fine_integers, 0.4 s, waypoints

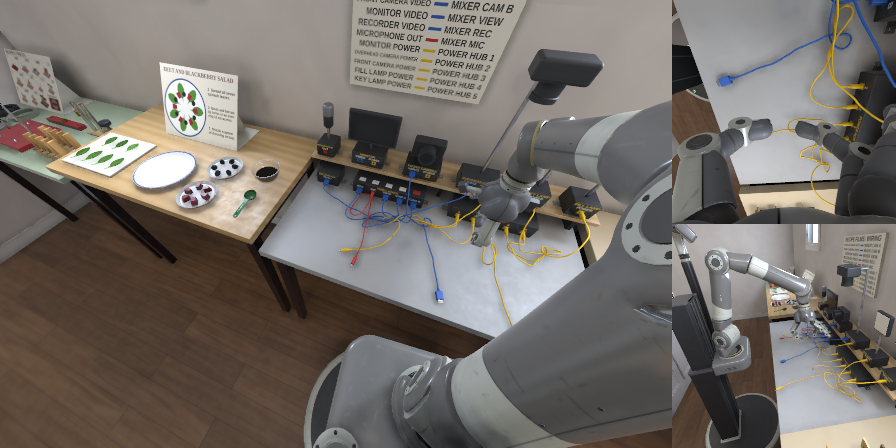R 494 -95 174, 3 -2 -100, 98 -18 3, 28, tips 0 -26 158, 30 124 156, 0 24 161, -30 124 157. Base. Head 16 52. Camera 12 177 700, 59 17 -79, 28 -96 0
49383,-9455,17442,23944,19866,135,2763,0,-2649,15784,3034,12446,15648,0,2443,16054,-3034,12438,15693,0,0,0,2806,9058

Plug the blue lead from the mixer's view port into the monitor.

42098,-6894,17078,28819,10499,-1292,2746,0,-2672,15793,3034,12448,15644,0,2447,16046,-3034,12437,15693,1,0,0,2823,9059
